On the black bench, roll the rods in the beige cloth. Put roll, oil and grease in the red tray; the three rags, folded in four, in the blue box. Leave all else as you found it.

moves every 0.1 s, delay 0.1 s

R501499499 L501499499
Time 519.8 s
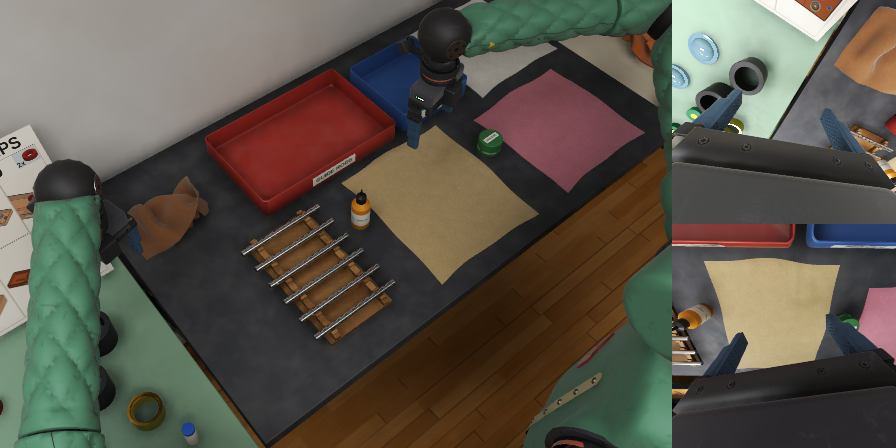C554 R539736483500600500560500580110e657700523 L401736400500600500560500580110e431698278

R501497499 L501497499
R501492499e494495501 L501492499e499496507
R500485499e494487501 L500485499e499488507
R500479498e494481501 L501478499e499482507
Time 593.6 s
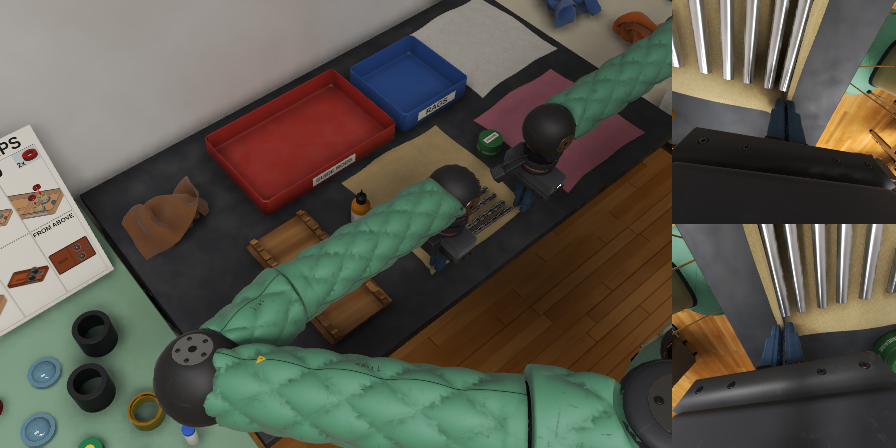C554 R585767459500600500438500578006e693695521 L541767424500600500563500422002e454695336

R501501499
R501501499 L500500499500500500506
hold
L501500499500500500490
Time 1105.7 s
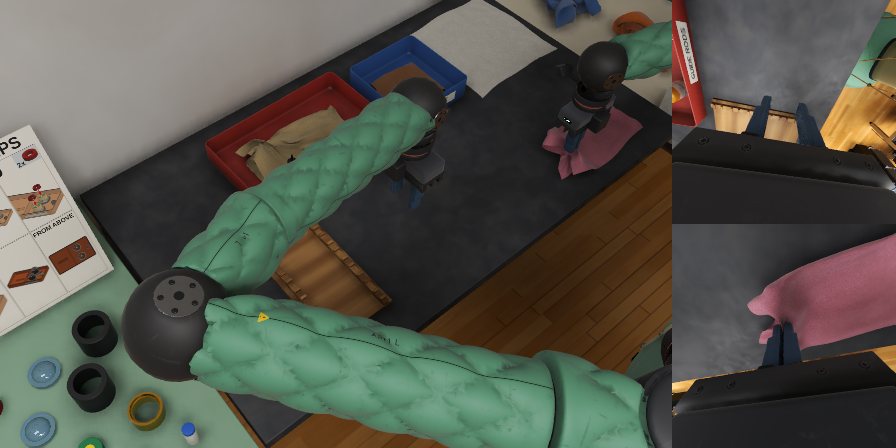C554 R615759492500600500578500563002e737679511 L524732437500600500563500422036e454657333

R507488506498500503500
R508490506498499503500
R509491507498499504500
R509492507497500504500
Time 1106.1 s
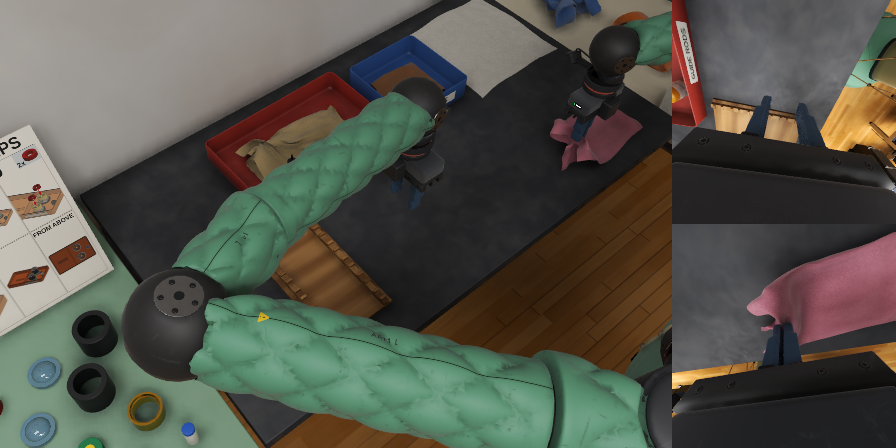C554 R618754495496600497577505563002e744678507 L524732437500600500563500422036e454657333

R508494506497500504500
R506494505497499503500
R505495504498500502500
R503497502499500501500
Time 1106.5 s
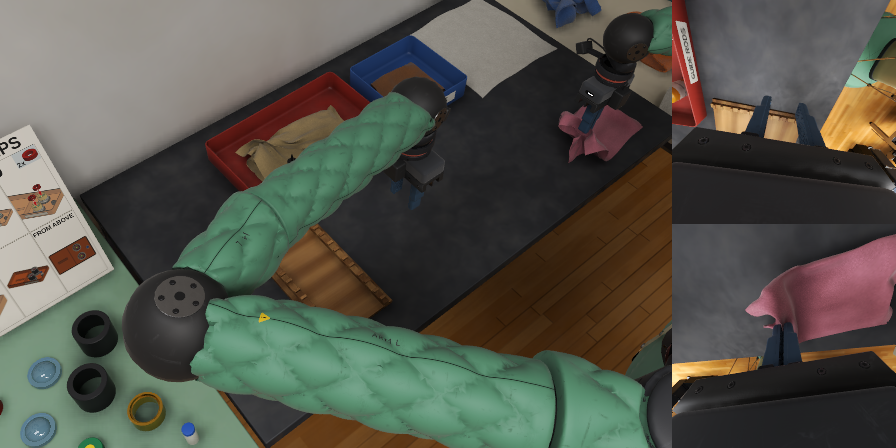C554 R621752498491599492576512564002e751678503 L524732437500600500563500422036e454657333

hold
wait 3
R500498498
hold
hold
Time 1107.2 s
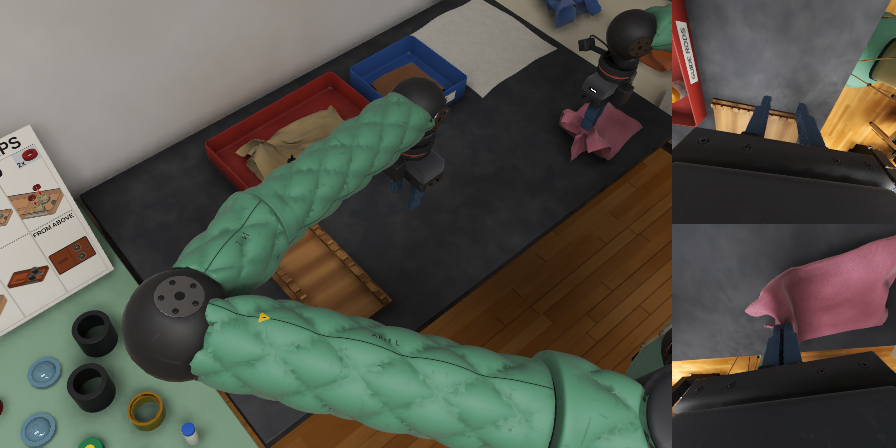C554 R622751499490599491576513564002e753678502 L524732437500600500563500422036e454657333

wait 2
R501498500500500501500
R503498501499500502500
R505499503498500503500
R507499505497500504500
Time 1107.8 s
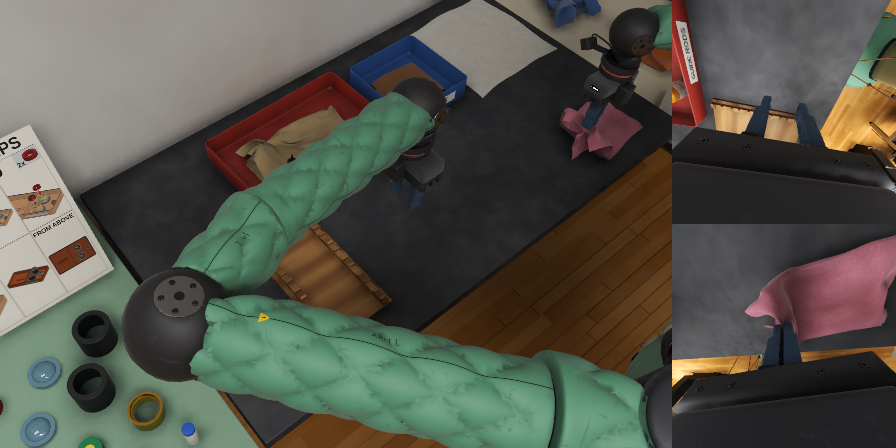C554 R623751500488599490576516563002e754678501 L524732437500600500563500422036e454657333

R509499506497499505500
R509499507496499505500
R509499508496500505500
R510500509496500506500
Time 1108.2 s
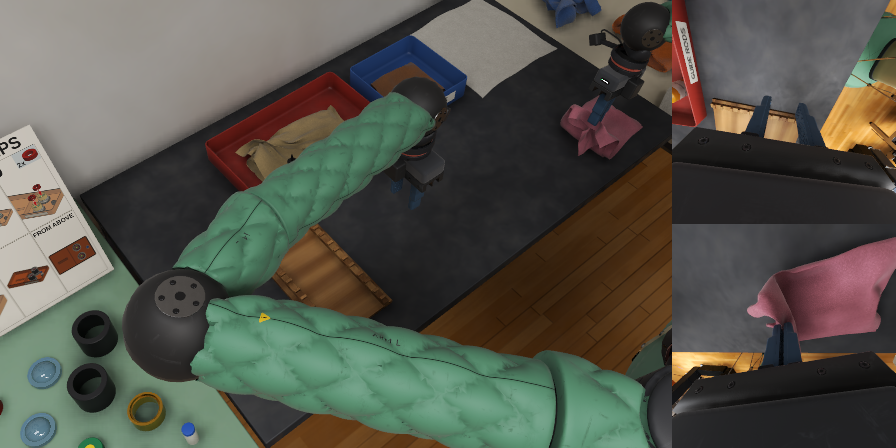C554 R627751504480597484574526563002e762680495 L524732437500600500563500422036e454657333

R510500508496499506500
R510501508496499506500
R509502508496499506500
R509503507495499506500
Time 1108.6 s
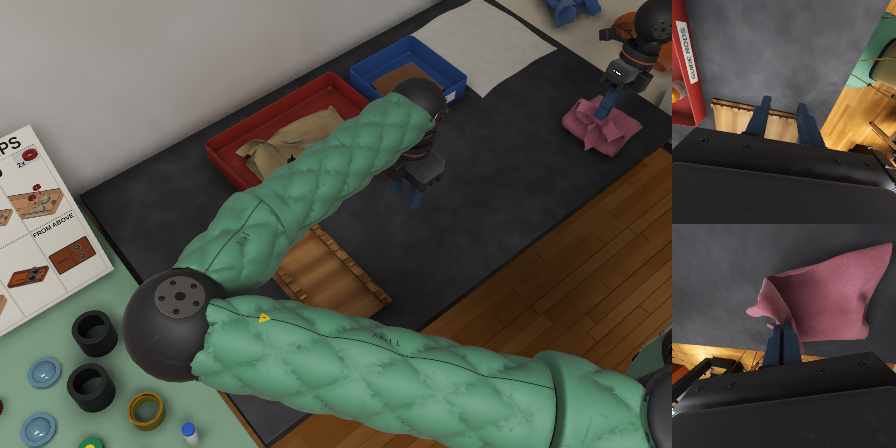C554 R631752507472594478570535562002e767680492 L524732437500600500563500422036e454657333

R509504507495499506500
R509505507496499507500
R508505507496499507500
R508505506495499507500
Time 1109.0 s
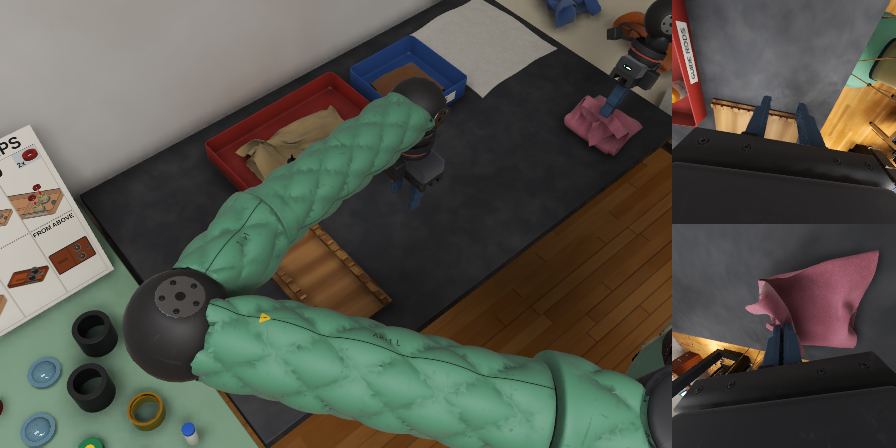C554 R635755511464589471565546560002e772681487 L524732437500600500563500422036e454657333

R508506506495499507500
R508506506495499507500
R507507506496500507500
R507507505496500506500
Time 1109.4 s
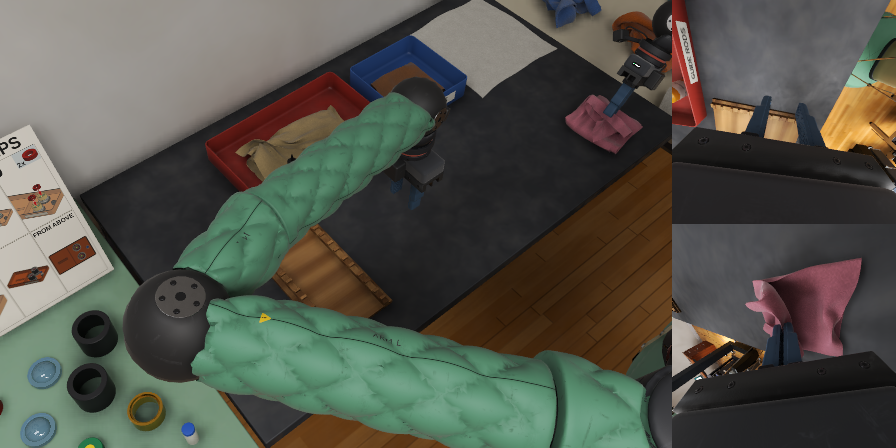C554 R639758514455582464559557557002e775681484 L524732437500600500563500422036e454657333

R507506505496499506500
R505505504496499506500
R503504502
R502502500499500502500
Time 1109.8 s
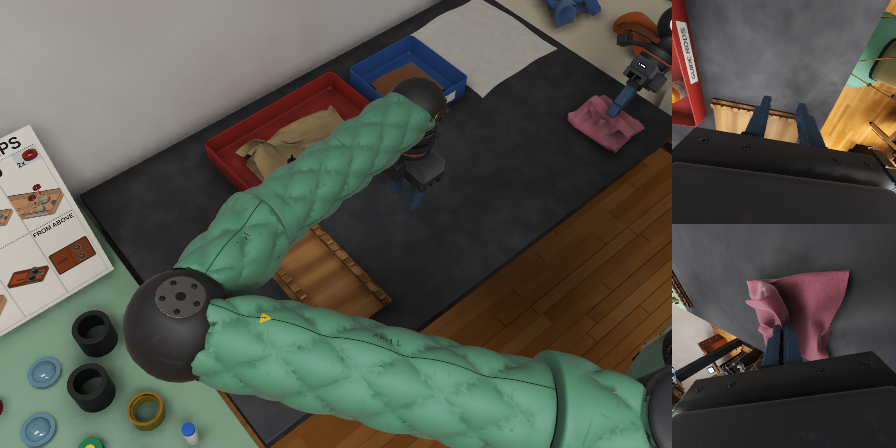C554 R641762517449575459553565554002e777682483 L524732437500600500563500422036e454657333

R501499499499500501500
hold
hold
hold
R501498500500500500513
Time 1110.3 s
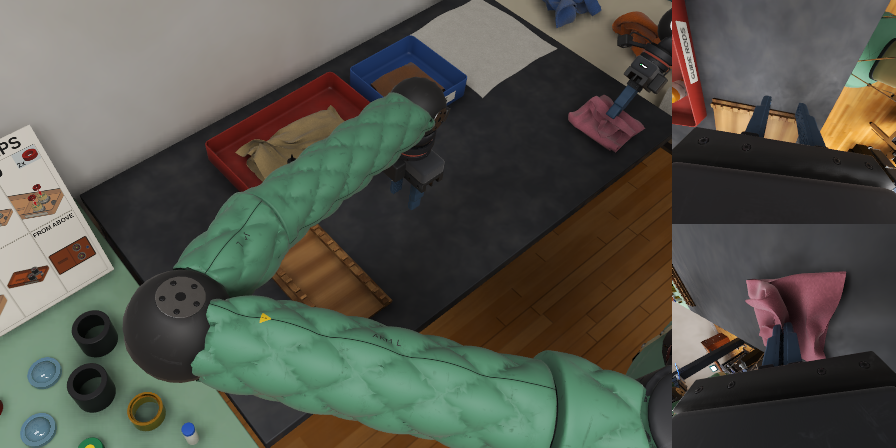C554 R641762517448574458552567553002e777682483 L524732437500600500563500422036e454657333

R502497500
R503497501
R503496501
R504497502
